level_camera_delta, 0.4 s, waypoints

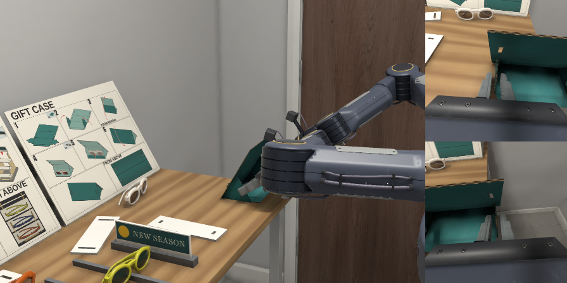R 138 515 1433, -73 58 36, 44 0 90, 16. L 70 518 1283, -73 58 36, 44 0 90, 16. Base. Camera 554, -1 29 96, 100 3 0

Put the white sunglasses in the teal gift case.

R536475506495481489504 L527463439502500498550 B500500500
